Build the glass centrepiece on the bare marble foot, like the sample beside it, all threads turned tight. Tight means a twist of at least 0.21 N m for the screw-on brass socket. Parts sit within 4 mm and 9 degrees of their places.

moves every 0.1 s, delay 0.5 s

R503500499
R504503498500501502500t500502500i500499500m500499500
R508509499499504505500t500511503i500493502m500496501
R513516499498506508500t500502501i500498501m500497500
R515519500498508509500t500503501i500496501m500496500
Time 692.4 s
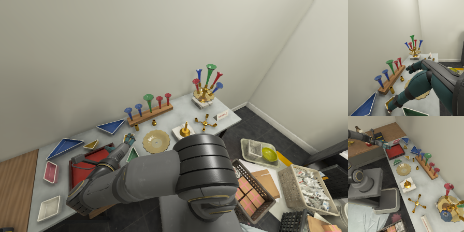C549 R446611311453552571582496557080t513490603i518589604m503590605e521547264

R516520500498509511500t500503500i500496500m500496500
R516521499498510512500t500504500m500496500
R516522499497511513500i500497500m500496500
R516523499496512514500t500502499i500497499m500495499
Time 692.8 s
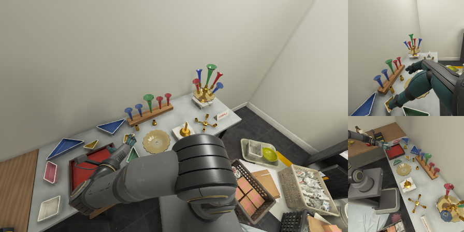C549 R447613311453551572583499555079t513495605i518585605m503588606e521547264

R516524499496513515500t500503500i500496500m500496500
R517523499496514516500t500504500i500496500m500495500
R517523499495515516500t500504500i500495500m500495500
R516522499495515517500t500504500m500495500
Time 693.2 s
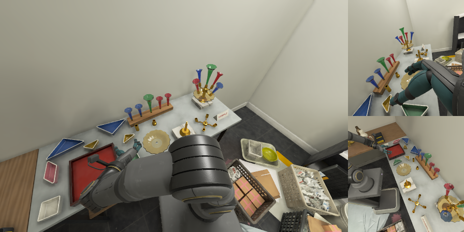C549 R451619311454547575588510547072t513498605i518581606m503583606e519548264

R515522498495515517500t500504500i500496500m500495500
R515521498496515517500t500504500i500495500m500495500
R515520498495515516500i500495500m500495500
R514520499495515516500t500504500i500495500m500495500
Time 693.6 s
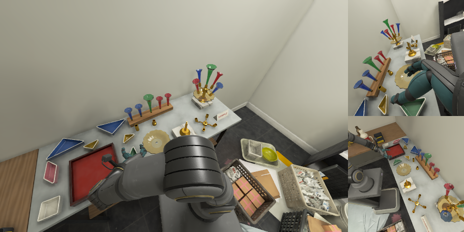C549 R456629312459542581590530530063t513501605i518576606m504577605e517548264

R513519499495515516500t500504500i500495500m500495500
R513519499495515517500t500504500i500495500m500495500
R512518499495515517500t500504500i500495500m500495500
R512517499495515517500t500504500i500496500m500495500
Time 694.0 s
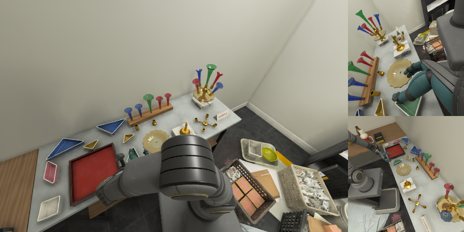C549 R461636312466539585586550512052t513506605i518571605m504571605e515549265

R512517499496515516500t500504500i500495500m500495500
R512517499495515516500t500505500m500496500
R511517500495515516500t500505500i500496500m500496500
R511516501495515516500t500505500i500497500m500497500
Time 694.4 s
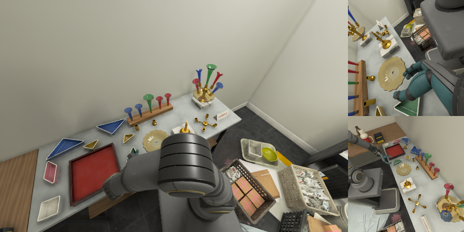C549 R465643312474539588575566493042t513510605i518565605m504565605e515549266

R510516501496515516500t500505500
R510516501496515516500i500498500
R509515503495516516500t501511498i500493498m500496499
R509515504495516516500t500502500i500499500m500499500
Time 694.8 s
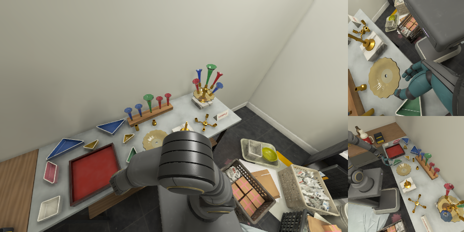C549 R469650312483540590558578476032t513515605i518559605m504560605e515549267

R509515506495516516500i500501500
R509515508496515516500
R507513509497514514500
R505511509497512512500i500501500
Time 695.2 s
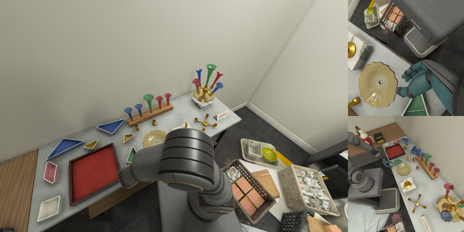C549 R472656312492542590536586463024t513520605i517556605m504557605e516549268

R504507507498508508500
R504504504
Re480511502
hold
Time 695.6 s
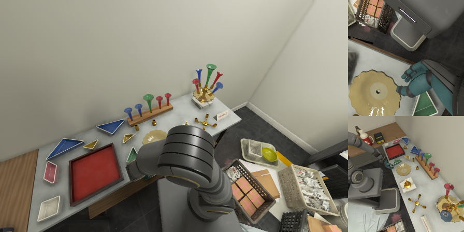C549 R475661315500548588511587453021t513522605i517556605m504556605e516549269

hold
hold
hold
hold
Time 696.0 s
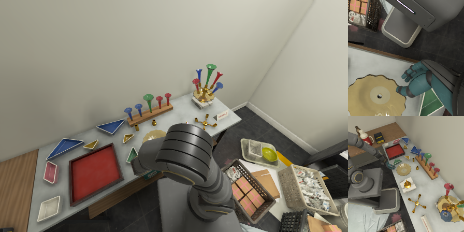C549 R475664317504550586498586450022t513522605i518557605m504556605e515549270

hold
hold
R504500499
hold
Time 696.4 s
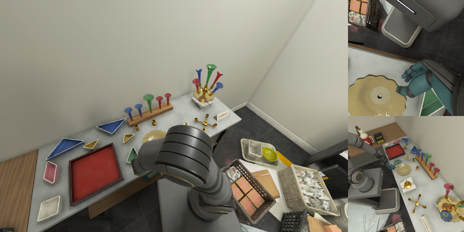C549 R475664317504550586498586450022t513522605i518557605m504556605e515549270

hold
hold
hold
hold
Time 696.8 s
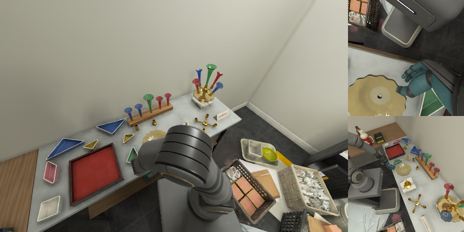C549 R475664317504550586498586450022t513522605i518557605m504556605e515549270

hold
R502503507
R502507514
R502510519502500501500
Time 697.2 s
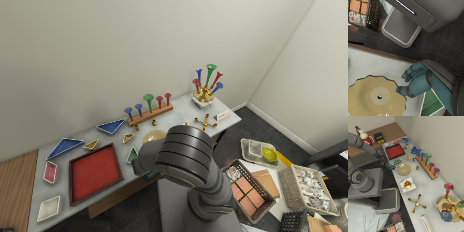C549 R476664316504550586498586450022t513522605i518557605m504556605e515549270

R503511520
R503510518
R503509515501499500500t500504500i500498500m500497500
R504508508t500506500i500496500m500495500
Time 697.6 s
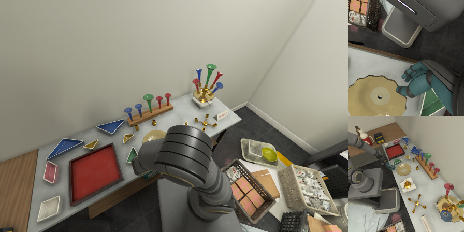C549 R475664318504550586498586450022t513522605i518557605m504556605e515550270

R503506503t500506500i500496500m500496500
R503504500t500506499i500496500m500496500
Rt500505500i500496500m500496501
Rt500505500i500496500m500497501
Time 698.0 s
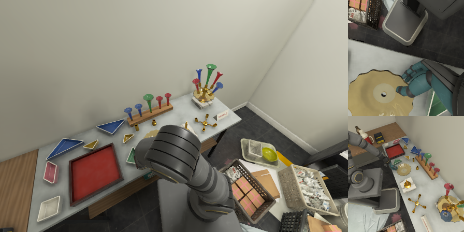C549 R475668324504550587498587450021t513522605i518557605m504556605e510552272

Ri500495500m500496500
Rt500505500i500495500m500501500
Rt500505500i500495500
Rt500501500m500499500
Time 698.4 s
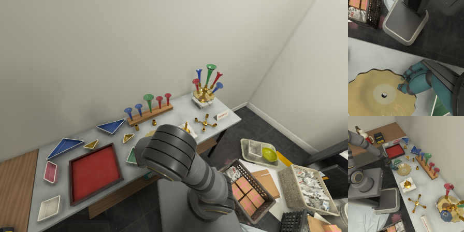C549 R475670326503551586498586449008t513529604i518552605m504548604e508553273

Rt501516493i499490495m500494497
Rt504530483i499481489m500488494
Rt504532481i499480489
Rt504528485i499482491m501491496
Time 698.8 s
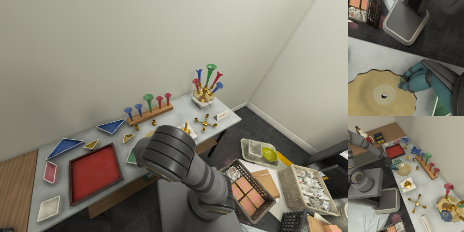C549 R475670326504550586498586450001t513533605i518547606m504546605e507554273

Rt504527485m503491496
R503495500e485506505
R503487500m502491495e485497505
R503477500e486488506
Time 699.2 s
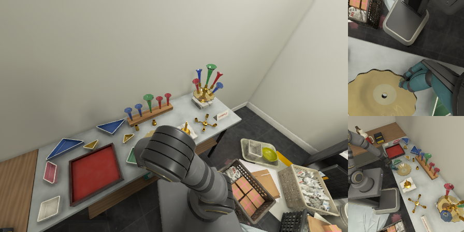C549 R475670325504550586498587450000t513535604i517546605m502544605e507554272

R503471500e488483507
R503470500t503531482i497480489m501489494e489482507
R503473500502500500500t504533479i497478488m501487493e486485507
R503481500t505536475i497476485m502486491e482491506
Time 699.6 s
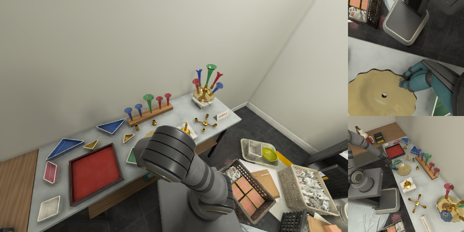C549 R475670325503550586498586450000t513535604i519545605m503544605e507554272

hold
Rm500486492
Ri498476486
hold
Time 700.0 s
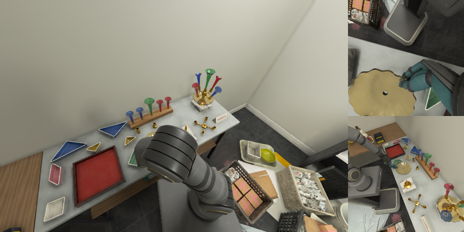C549 R476669325503551586498586450000t513535604i519545605m502545605e509554272

hold
R505487502503502499500
R508475504505505498500
R516463510506510497500
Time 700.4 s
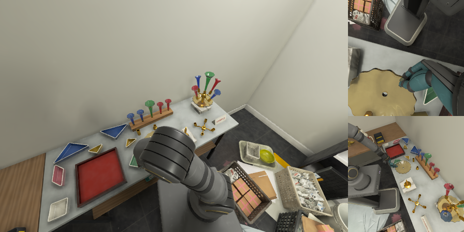C549 R476670325504550586498586450000t514536604i518545605m504545605e508554272

R525459516507514497500
R533459522507517497500
R538461526508519497500
R541465527508520497500
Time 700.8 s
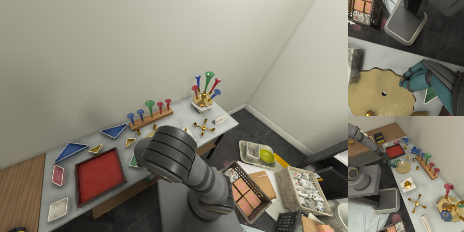C549 R476668325505550587498587450000t514536604i518545605m504545605e509553272

R543468527507520498500
R545471526506519499500
R546475524506518499500
R541482519505516500500
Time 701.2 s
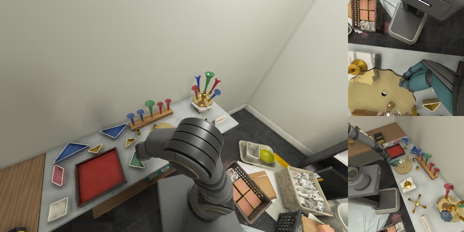C549 R485654331521544587493590457000t514536604i518545605m504545605e519548272

R534490514504514500500
R524499509503510500500
R516506506502508500500
R509507503t504535476m500485491
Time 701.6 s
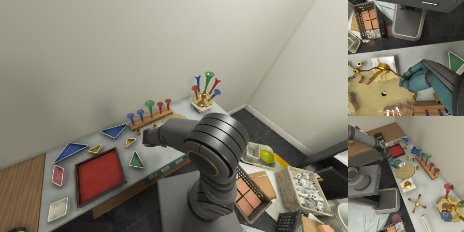C549 R499644340542538583485593465000t514536604i518545605m504545605e528545273

hold
hold
hold
hold
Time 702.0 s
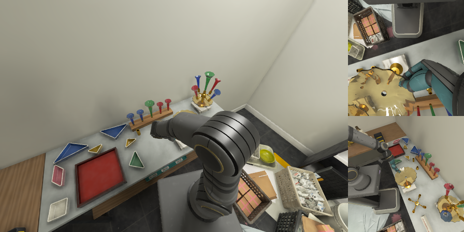C549 R510641345554535576480594471000t514536604i518545605m504545605e531545273

hold
hold
R504498500
hold
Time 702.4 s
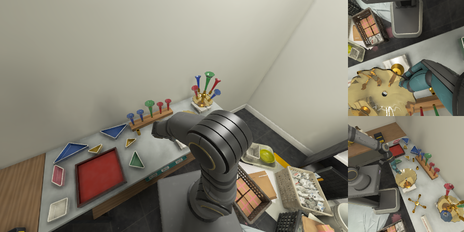C549 R511643346556535575479594472000t514536604i518545605m503545605e529545274

hold
hold
hold
hold
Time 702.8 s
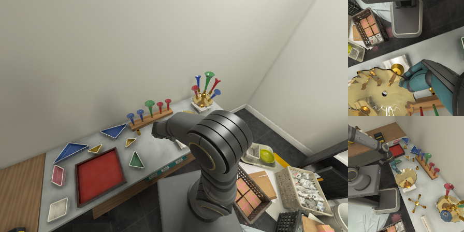C549 R511643346556535575479593472000t514536604i518545605m503545605e529545274

R503499499497500500500
R502499499493500501500
R502500499490500502500t503535476
R502501500491500502500
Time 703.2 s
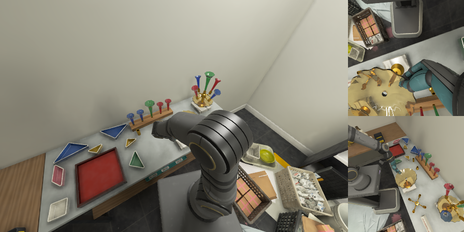C549 R511643346556535575479593472000t514536604i518545605m503545605e530545274

R503505499
R503510500498500500500
R503513499
R503515500
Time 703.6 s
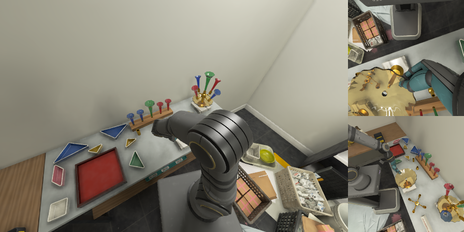C549 R511643345556540573478592466000t514536604i518545605m503545605e530545275

R503514500
R503513500
R504509500
hold
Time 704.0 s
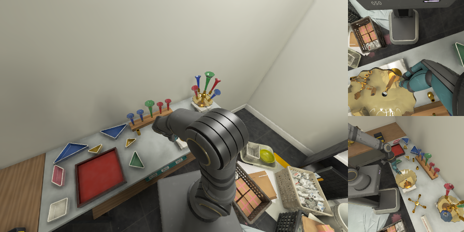C549 R510645345555546570476589460000t513536604i518545605m503545605e529546276

hold
hold
R502509500
R502519500
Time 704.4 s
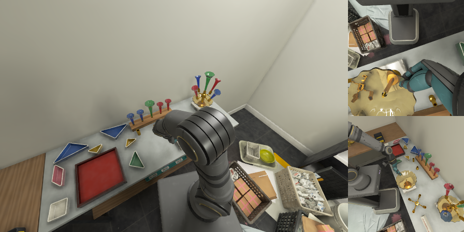C549 R510651345555546569476588460000t513536604i518545605m503545605e524547278

R503529500
R503532500
R503530500e465524521
R503526500500500500500t501528484i499481490m501488493e472522521
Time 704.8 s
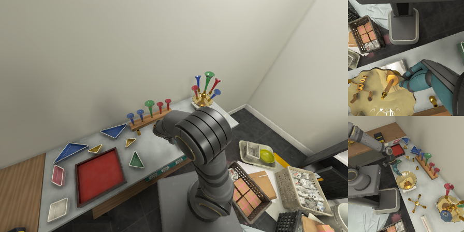C549 R510652345555546569476588460000t513536604i518545605m503545605e523548279

R503517500t500510496i500493497m500496498
R503510500t500499500i500501500m500501500
Rt500499500i500501500m500502500
Rt500499500i500502500m500502500
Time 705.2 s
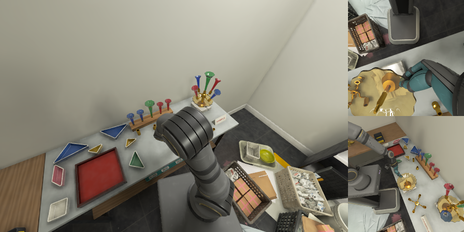C549 R510662345555546569476589460000t513536604i518545605m503545605e516551282

Rt500499500i500502500m500503500
Rt500494500i500505500m500505500
Rt500493500i500507500m501505500
hold
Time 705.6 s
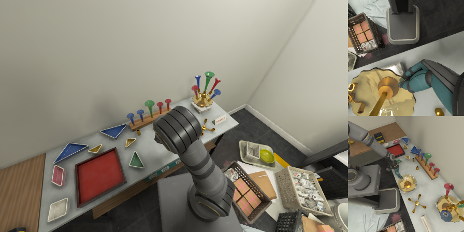C549 R510668345556547569476588459000t514534604i518547605m503545605e512555286

Rt499497500i500502500
R500497497t499496500i500501500m500504500
R495491490m500503500
R490482485t500496500i500502500m500504500
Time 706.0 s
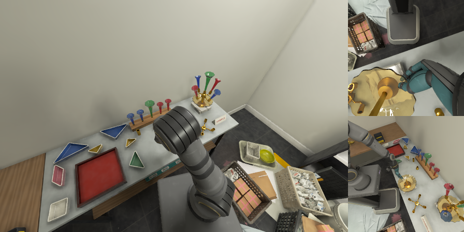C549 R510668345555547569476588459005t513532604i518550605m503549605e512555287

R488474482
R490465484
R492458487
R495457490
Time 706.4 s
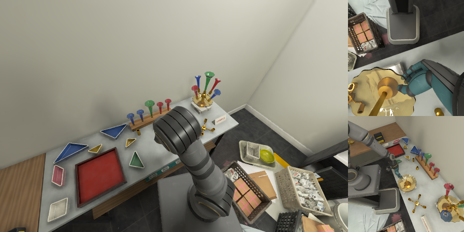C549 R510668344555547569476588459016t513525604i518555605m504554605e512555286

R497463493
R499474496
hold
hold
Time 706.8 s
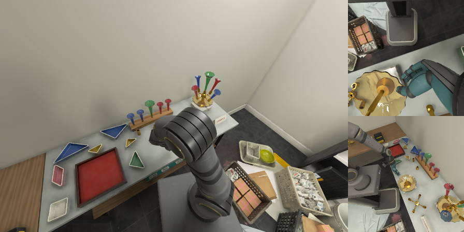C549 R505658339555546569476588460021t513522604i518556605m504557605e518550281

R503499500
hold
hold
Rt500499501i500502501
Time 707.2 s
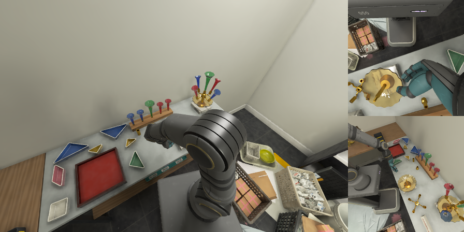C549 R503646336555547569476588459021t513522604i518557605m504557605e528546275

Rt500492502i499510502m500494497
Rt500481502i498521502m500484482
Rt500473499i496527498m501480466
Rt500475497i496522496m502488464
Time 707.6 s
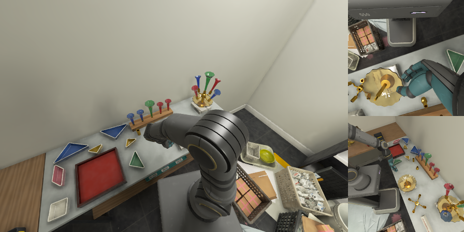C549 R503646336555546569476588460021t513522604i518557605m504557605e529546275

Rm501496476
hold
Rm500500496
hold
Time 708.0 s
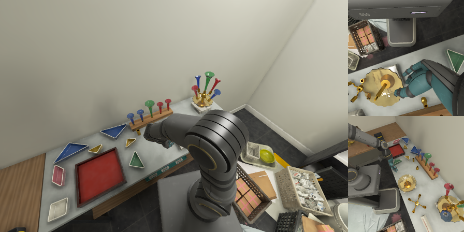C549 R503646336555546569477588460035t513510607i516572608m502545594e529546275

hold
hold
hold
hold
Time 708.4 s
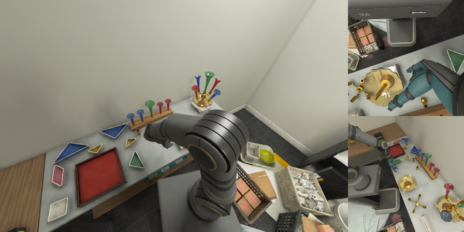C549 R503646336555546569477588460058t513490604i513585605m505537564e529546275

hold
hold
hold
hold
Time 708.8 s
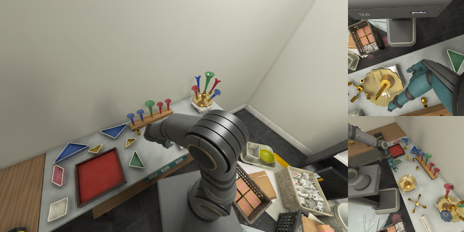C549 R503646336555546569477588460058t512490603i513585605m505537562e529546275

hold
hold
hold
hold
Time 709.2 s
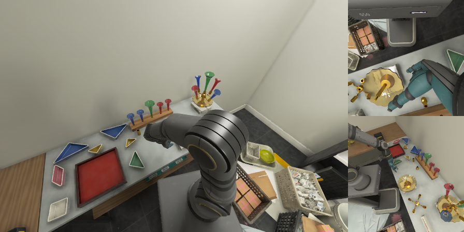C549 R503646336555546569477588460058t512490603i513585605m505537562e529546275

hold
R500501502500495497500t500501500i500502499
R497503504500490494500t500502501i500501500
R493504505500485491500
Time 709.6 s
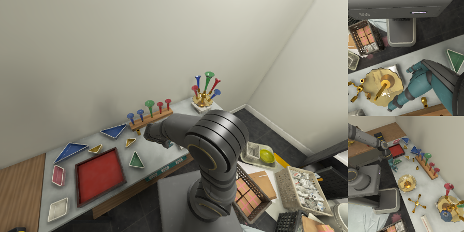C549 R503646336555546569477588460058t512490603i513585605m505537562e529546275

R491505506500483489500t500503501i500501500
R491505506500481488500
R491505506500481488500i500499500
R491505506499480488500t500506501i500495501
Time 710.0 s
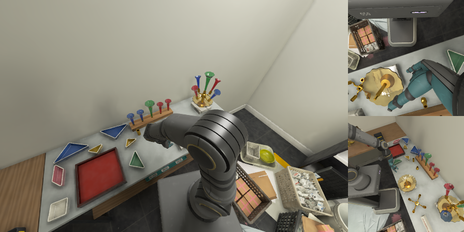C549 R502646336554546571479589459057t513490603i513585605m505537562e528546275

R492505506499480488500t500502500i500498500
R492505507500480488500t500506501i500494501
R492504507500481489500t500513501i500486501m500500497
R492504507500481489500t500501500i500499500m500499500
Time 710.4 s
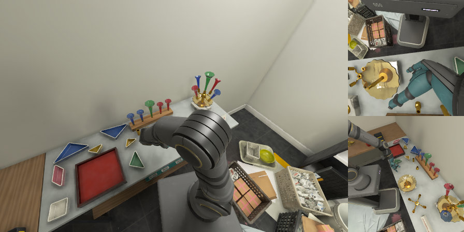C549 R499648339546540579497590456055t513493604i513585605m505537562e523547277

R492504507500481489500t500506500i500494500m500500499
R492504507500480488500t500494499i500507499m500500502
R492504507500480488500t500501500i500498500m500500501
R492504507500480488500t500496499i500504499
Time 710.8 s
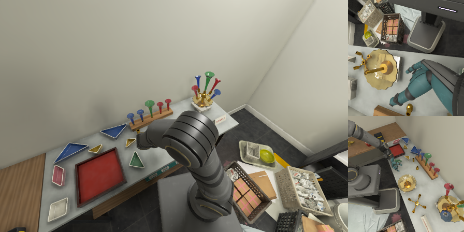C549 R494650341529535589524588458047t513498605i513580606m505537562e518549278

R492504507500481489500t500504500i500495500m500500499
R492504507500481489500t500498499i500502499m501500500e473518503
R492504507500481489500t500504500i500495500
R491503507500480488500t500514500i500487500m500500498
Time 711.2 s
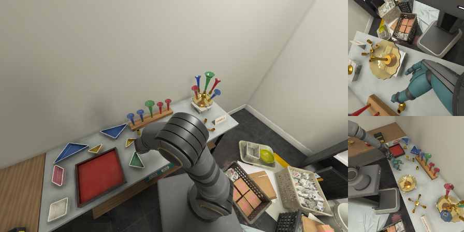C549 R490651344512533594545582465042t513502605i513576606m505537562e514551278

R491503507501480488500t500500499i500499500m499500500
R491503508501480488500t500497499i500505499
R492504508501480489500t500495499i500506499
R492504509500481489500t500498500i500503500m500500501
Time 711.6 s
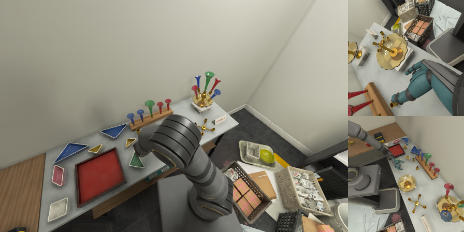C549 R485653347495534594562575477041t513502605i513575606m505536562e511553279

R492504508500480489500t500501500i500499500
R491504508500480488500
R491503508501480488500t500502500i500498500
R491503509501481488500t500507500i500495500m500500499
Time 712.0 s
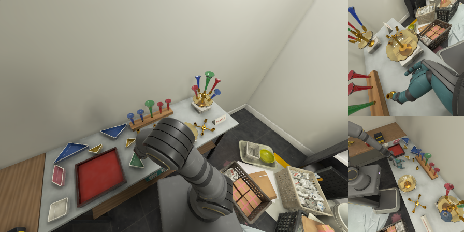C549 R480654349477536591576564494037t513505604i513573605m505536562e508555278

R491504509501481489500t500502500i500498500m501500500
R491504509501481489500t500505500i500494500
R491504509501480489500t500499500i500499500
R491504509501480488500t500501500
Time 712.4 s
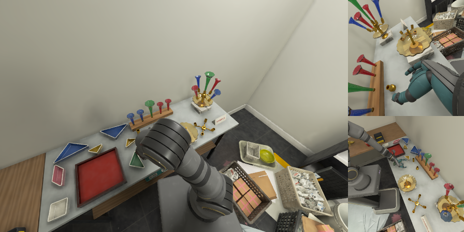C549 R476656352462541583584553512037t513505604i513573605m505536562e506556279

R491505510501480488500i499500500m499500500
R490505510500481488500t500501500
R490505510500481489500t500502500i500498500
R490505509501481488500t500507500i501494500
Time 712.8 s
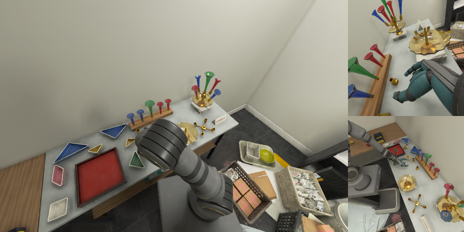C549 R471658355450547573585541532030t513509604i513568605m506536562e504558280

R490506510501481488500t500502500i500498500
R490507510501481488500t500505500i500494500
R490507510500481488500t500501500i499500500
R490508510501481488500
